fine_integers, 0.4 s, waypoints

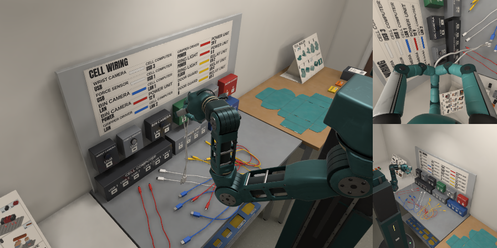R 145 -510 457, -6 -76 -64, 61 48 -63, 0, tips 0 -7 138, 8 4 138, -7 4 137. Base. Camera 674 13 976, -57 -55 -61, -70 72 1
14459,-51023,45690,8957,25077,-11935,0,0,-718,13761,776,448,13811,-670,387,13714,0,0,0

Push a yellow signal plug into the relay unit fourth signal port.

14078,-51012,45748,8960,25047,-11906,481,0,644,12590,-1146,-607,11970,1149,-666,12053,-135,0,4
